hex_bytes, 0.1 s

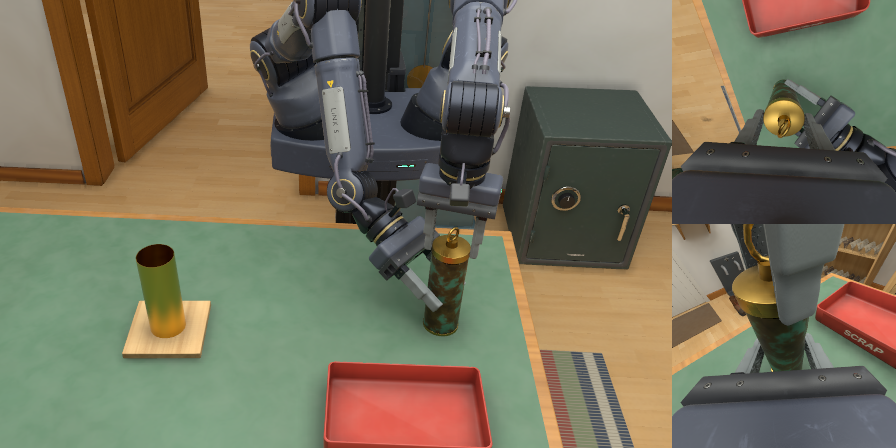R 181 713 798, 66 47 -59, -67 0 -74, 55. L 181 618 799, 0 100 0, -95 0 30, 57. Base. Camera 1623, 1 59 81, 100 -1 0

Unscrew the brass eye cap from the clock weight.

8008008008008008008DF800800800800800800913800800800
